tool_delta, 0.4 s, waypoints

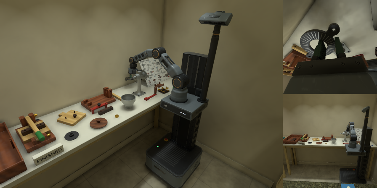R -85 633 1659, -7 99 -7, 95 9 30, 29. Base. Camera 745, 1 44 90, 100 -2 0

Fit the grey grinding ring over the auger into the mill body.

R490559384532505481471
